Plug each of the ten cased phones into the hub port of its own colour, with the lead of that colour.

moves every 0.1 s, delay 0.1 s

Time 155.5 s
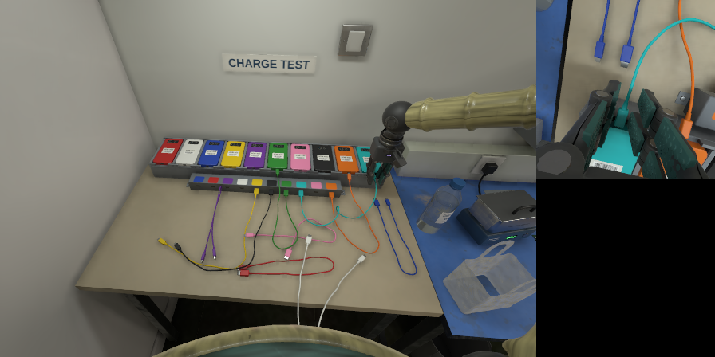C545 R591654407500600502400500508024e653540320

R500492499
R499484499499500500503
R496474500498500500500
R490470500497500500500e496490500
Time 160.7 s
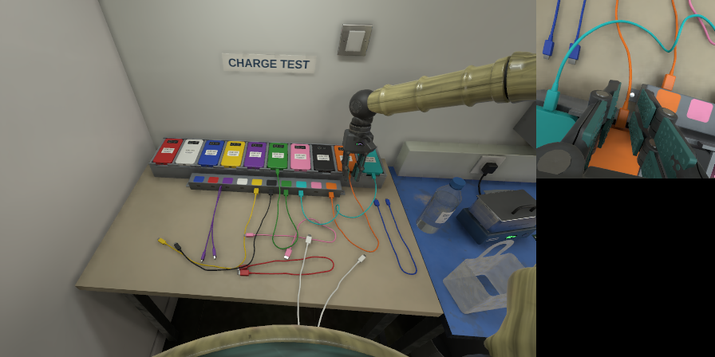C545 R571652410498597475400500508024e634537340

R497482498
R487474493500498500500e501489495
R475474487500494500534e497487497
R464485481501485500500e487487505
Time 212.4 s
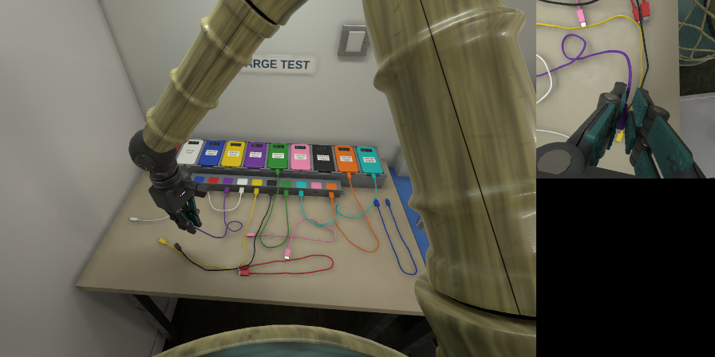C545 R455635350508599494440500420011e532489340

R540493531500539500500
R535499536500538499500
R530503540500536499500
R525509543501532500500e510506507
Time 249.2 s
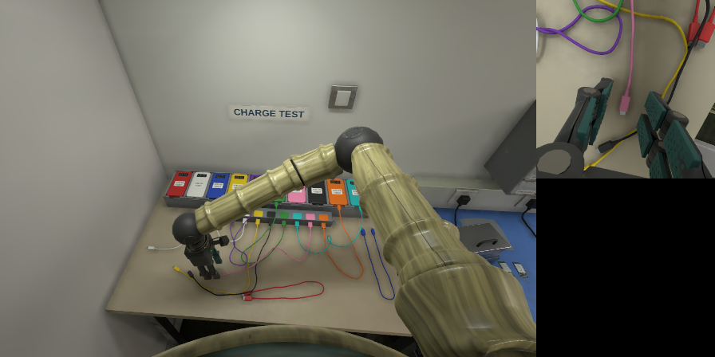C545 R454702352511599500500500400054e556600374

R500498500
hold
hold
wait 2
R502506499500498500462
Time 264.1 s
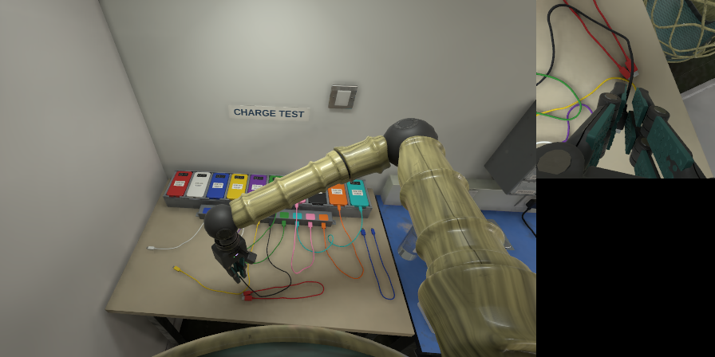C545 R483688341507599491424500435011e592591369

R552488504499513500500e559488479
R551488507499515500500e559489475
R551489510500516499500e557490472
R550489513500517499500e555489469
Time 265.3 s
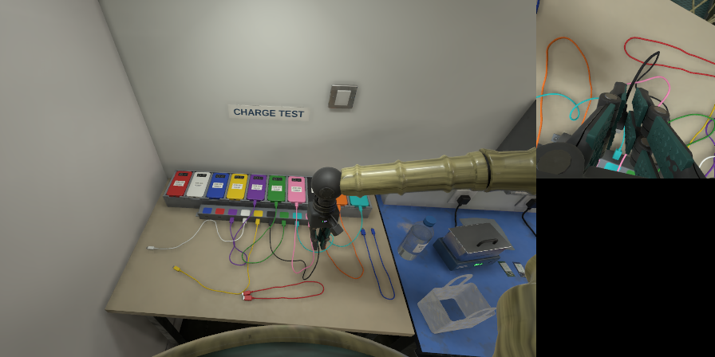C545 R543680367500599489400500498011e649581334

R509517549501508500500
R506519549
R505521548e483508516
R504521547e481510517
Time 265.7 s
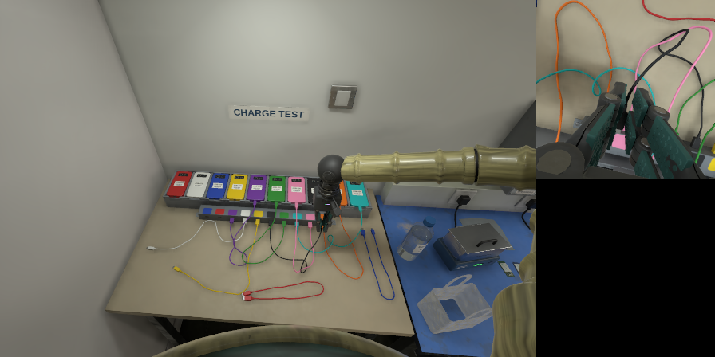C545 R548688388499599489400499508011e643584340

R503521543e481511516
R502519532
R500515520
R499508511
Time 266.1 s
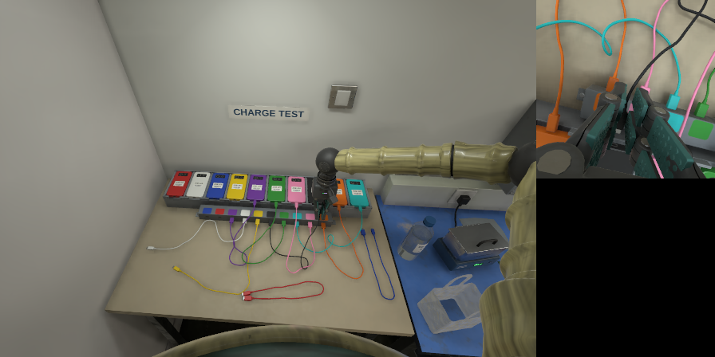C545 R550695403498599489400499508011e637587344

R499502506501500499500
hold
R499500500
hold
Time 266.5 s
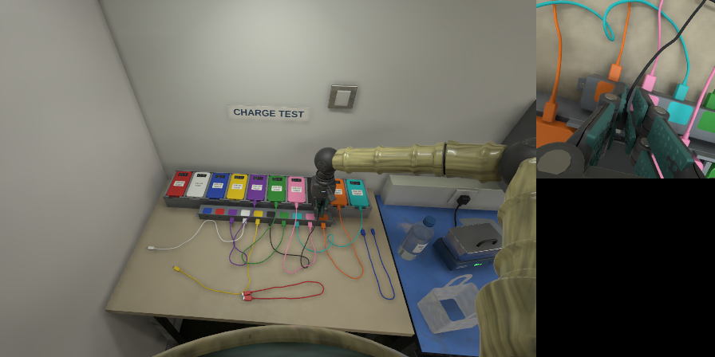C545 R550697407499599490400500508011e635588346

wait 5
R499499500
hold
hold
R499500499
R499500500
R499499502
R500498504
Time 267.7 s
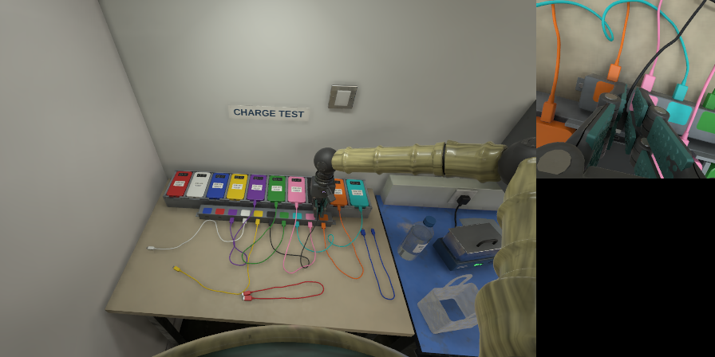C545 R549697407499599490400500508011e635588347

R500499503
R500499503
R500500504
R500500505
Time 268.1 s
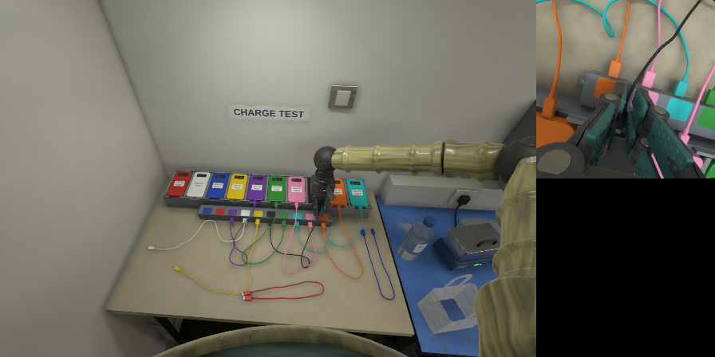C545 R550697409499599490400500508011e634588347

R500500505
R500500504
hold
hold
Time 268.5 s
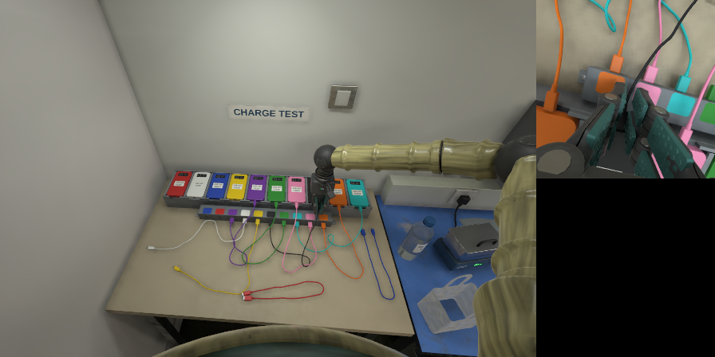C545 R550697410499599489400500508011e633588348

R499500503
R499500505
hold
hold
R499500504
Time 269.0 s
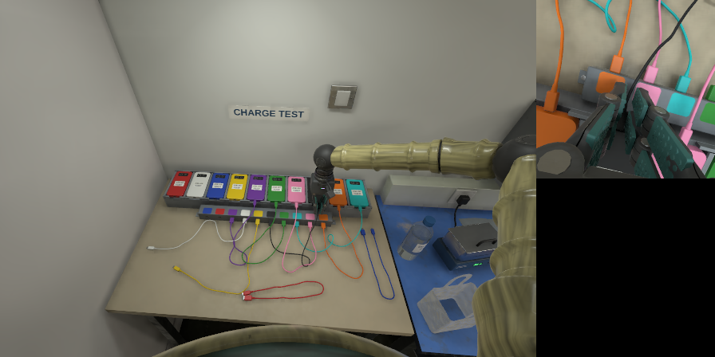C545 R550697411499599489400500508011e633588349

R499500502501500500515
R499500501
hold
hold
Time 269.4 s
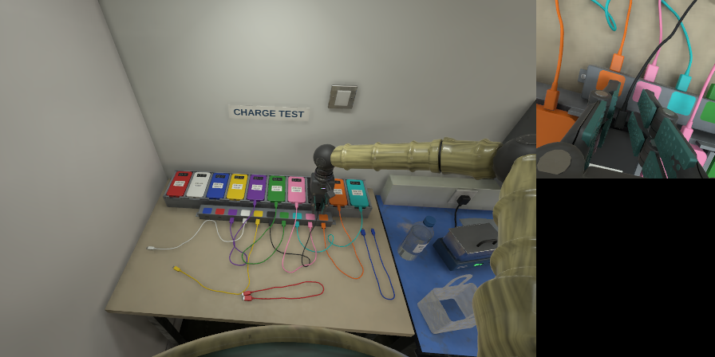C545 R550697411500599489400500508024e633588348

hold
hold
R499490500e504499497
R497481499e506494496
R487474494500499501500e501492500
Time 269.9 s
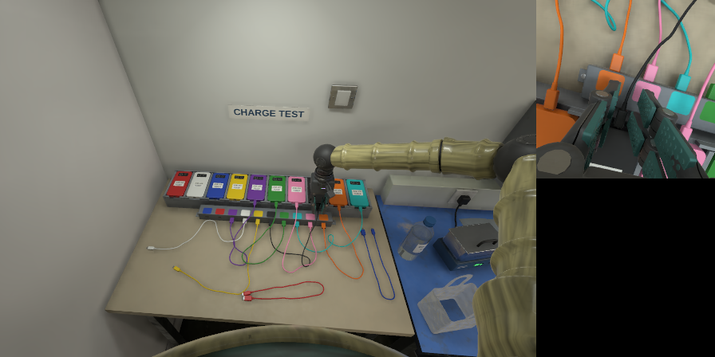C545 R550696411500599489400500508025e634587347

R474474488500498500534e496489504
R461484484500495500500e486494511
R453497480500492500500e478500516
R451503479500490500500e472503519
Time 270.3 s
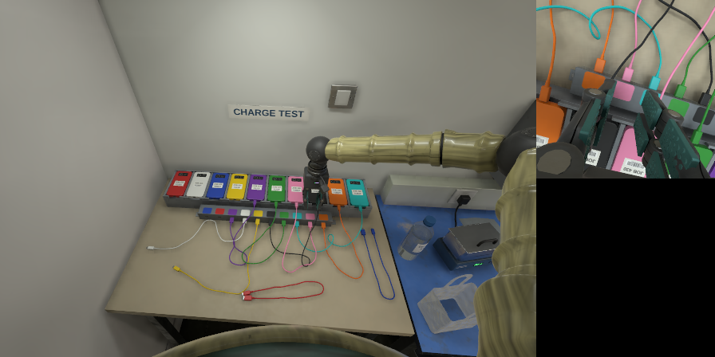C545 R539686407499599490400500504045e631584350

R451504479499488500500e470506519
R451504478499487500500e468506519
R451504478500486500500e466503519
R451504478500486500500e465504518
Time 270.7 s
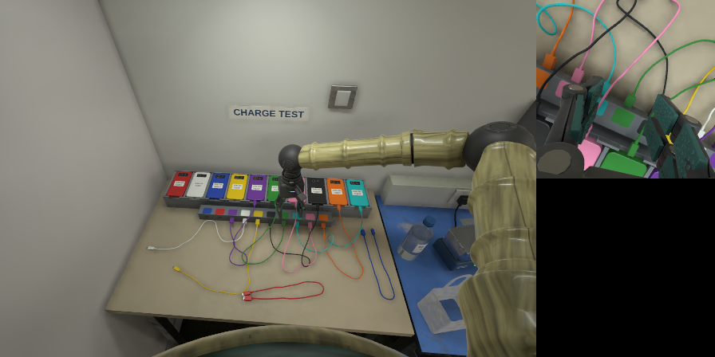C545 R515688396502599489401500484060e615586360

R451503479500485500500e464505517
R451504479499484500500e460505517
R451504479499483501500e460506515
R451504479500483501500e458505514
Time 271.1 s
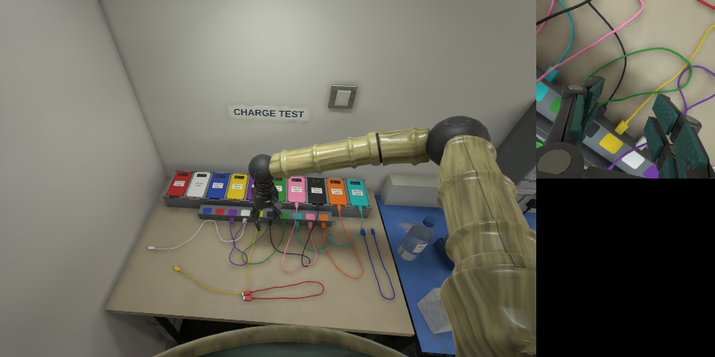C545 R497690388504599490406500465060e602588366

R451504479500484500500e456505513
R451504478500484500500e455507511
R451503479500483500500e455507509
R452504479500484500500e451504508
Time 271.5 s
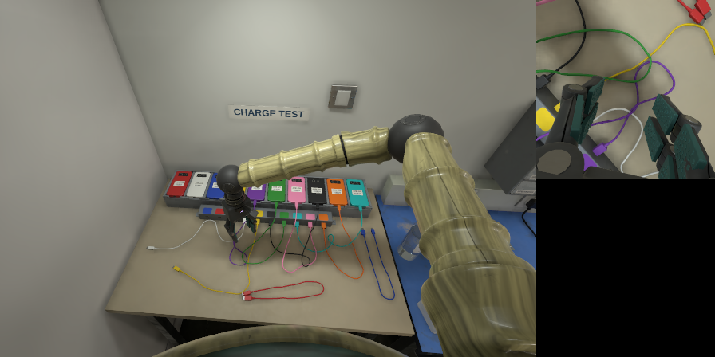C545 R475692379507599491418500442060e582590372

R452504479500485500500e450504506
R451503479500485500500e453507503
R451504478500486500500e452508501
R452505478500487500500e451508499
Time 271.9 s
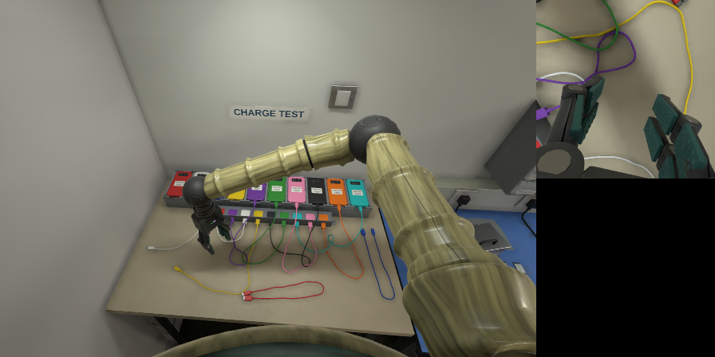C545 R454693370509599492435500424060e560593375

R453507479500488501500e452508497
R455510481500490501500e454508495
R459512482500492500500e457511493
R468511486500494500500e467511493
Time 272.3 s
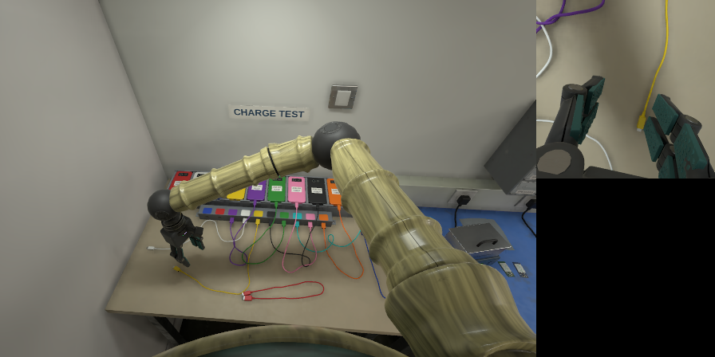C545 R433697361510599494449500414060e539596373

R479509490e480507495
R490505495500499501500e490505497
hold
hold
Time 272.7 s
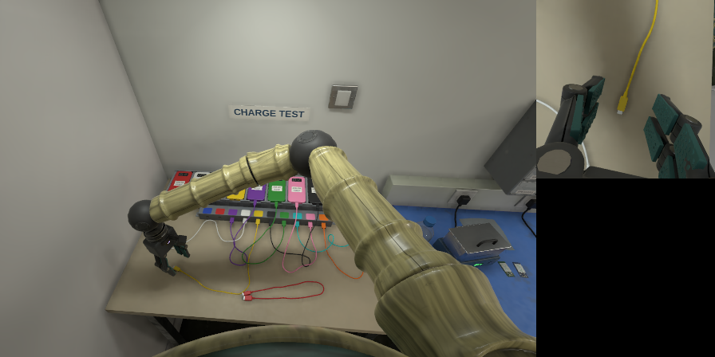C545 R423701356511599494454500411060e528600371

hold
hold
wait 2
R501500501
hold
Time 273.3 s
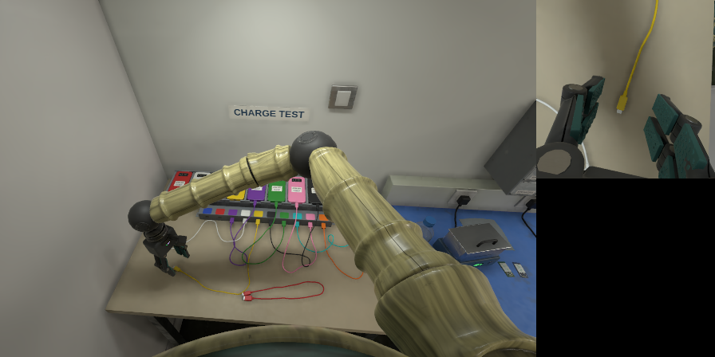C545 R423701356510599494454499411060e528601371

hold
hold
R501506498500500500461
R501513498
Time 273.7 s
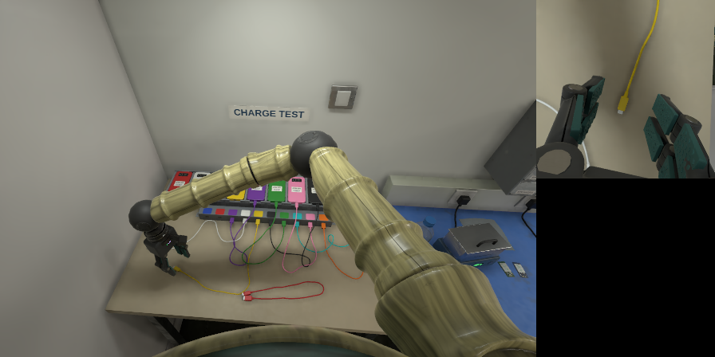C545 R423701357510599494454499411060e529601371

R502518498500501500500e499511498
R502519498501502500500e499514497
R501519499
R500516499
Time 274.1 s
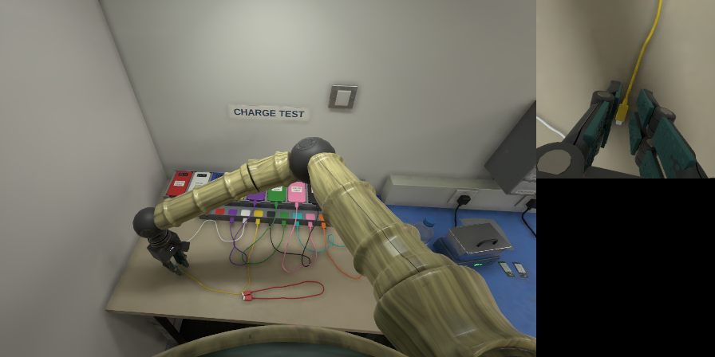C545 R424709356511599494453500412021e528605370

R500512499
R500507500
R500503500
hold
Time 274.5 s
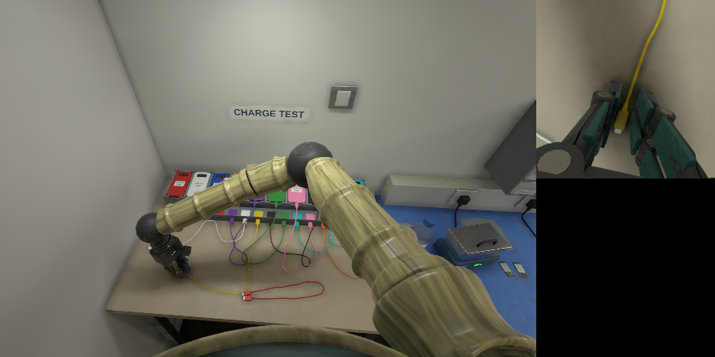C545 R424713356511599494453500412021e527607369

R500501500500500500479
hold
hold
hold
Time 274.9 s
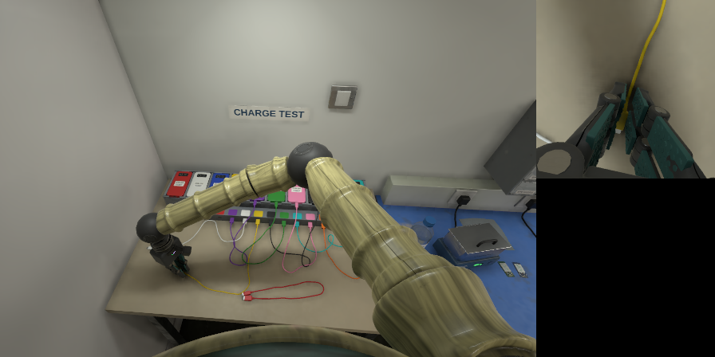C545 R424714356510599494453500412011e527607369

hold
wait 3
R501492502
R502482505500501500500e508490504
R506470510500506500500e514486506
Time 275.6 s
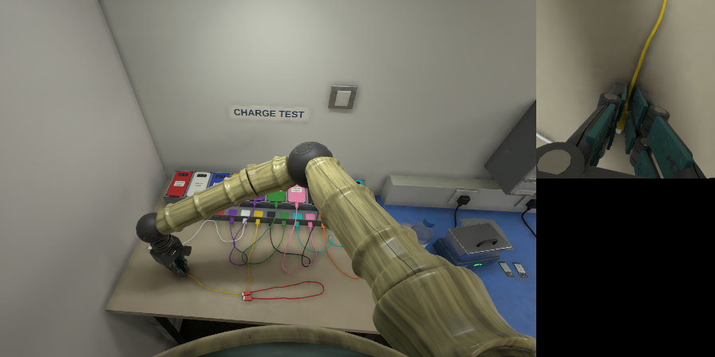C545 R424712356510599495453500412011e527606369

R510463516499511500500e520480508
R516462524499519500500e526480508
R521466531500527500500e531484507
R525473536500532500500e535486506
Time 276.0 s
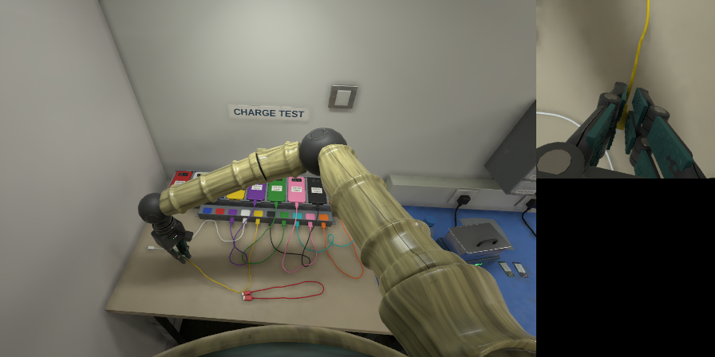C545 R430696365508599492434500425011e540597373

R527478538500534500500e534488505
R529483539500535499500e536492503
R531488540500535499500e536496501
R532495540500532500500e534497500
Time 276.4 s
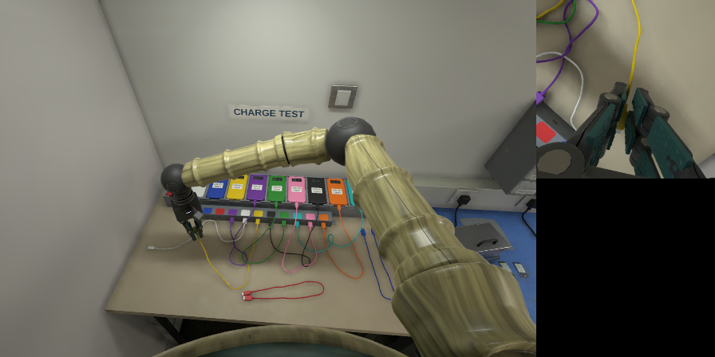C545 R442686381504599489405500468011e556593375

R533502539501528500500e531499499
R534509537501521500500e528503498
R533515536500513500500e523508497
R529519535500506500500e515512497
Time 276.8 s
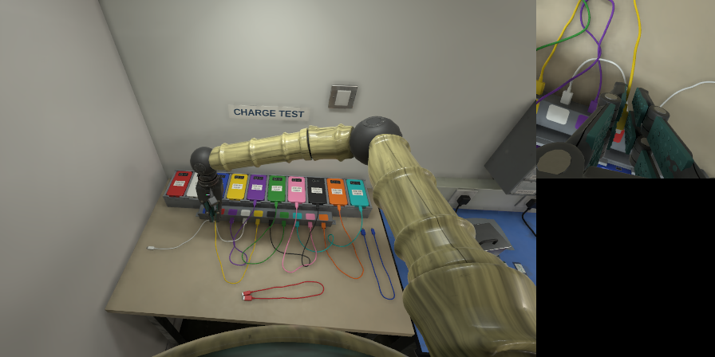C545 R457688398499599488400500505011e568594374

R524521532
R514519525501500500500
R506514517
R501508510
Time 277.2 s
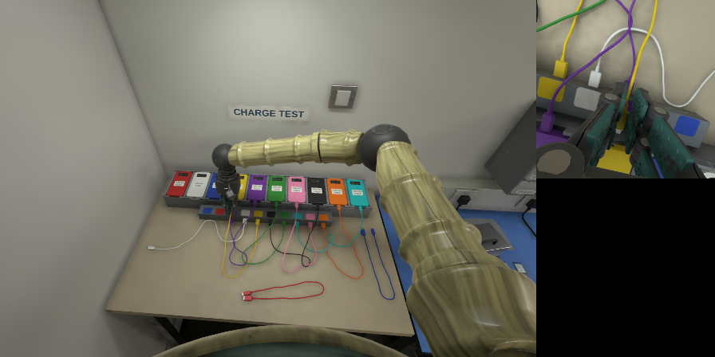C545 R466697411499599488400500508011e569598373

R500502506
hold
hold
hold
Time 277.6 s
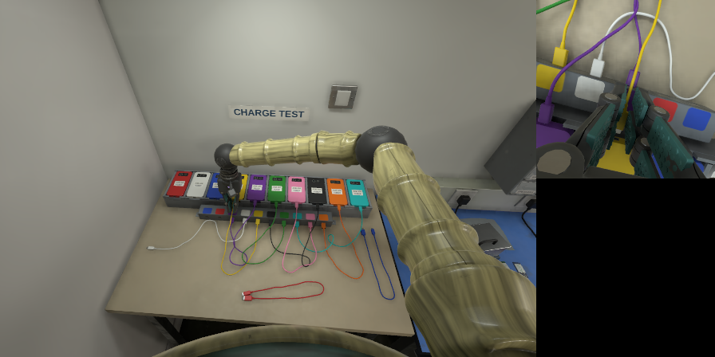C545 R466698414499599488400500508011e569599373

hold
R499500500
hold
hold
hold
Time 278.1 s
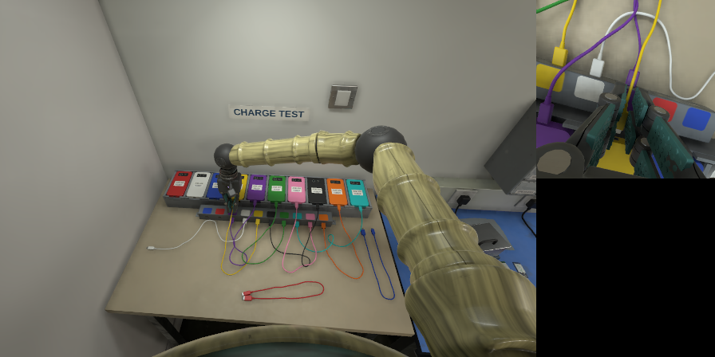C545 R466698414499599488400500508011e568599373

R500498501
R501497502
R501498502
R500500502
R500500502e499503500
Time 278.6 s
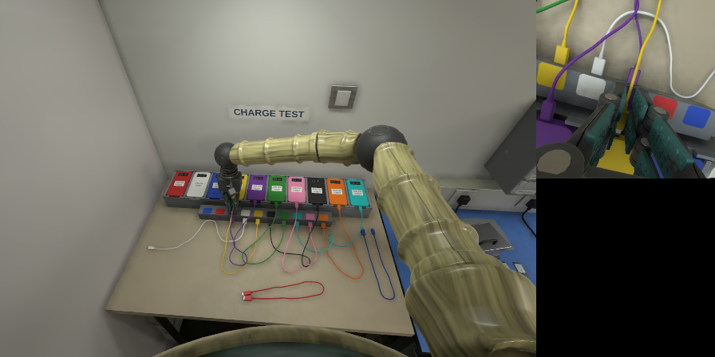C545 R466698414499599488400500508011e568598373

R500500503e501503499
R500500504e498503500
R500500504
R500500505
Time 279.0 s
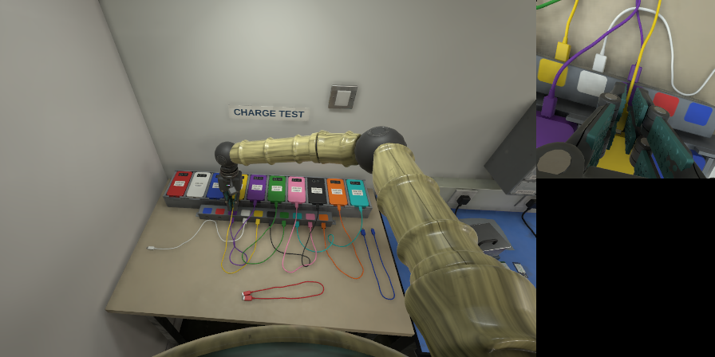C545 R466698416499599488400500508011e568599373

R500500505
R500500504
hold
hold
